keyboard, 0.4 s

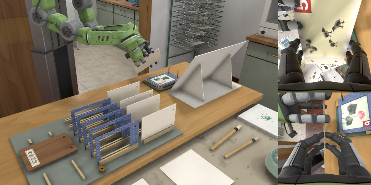R 8 508 1276, 21 72 66, 52 48 -70, 0, tips 18 -6 146, 18 7 146, -18 7 146, -18 -6 146. L 83 514 1337, 51 49 -71, 21 73 65, 126, tips 18 73 147, 18 -72 147, -18 -72 147, -18 73 147. Base. Camera 651, 1 49 87, 100 -2 0

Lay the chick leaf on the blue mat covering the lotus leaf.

L> x9 thumb 0 -4 2 index 0 8 2 middle 0 8 2 ring 0 -8 2
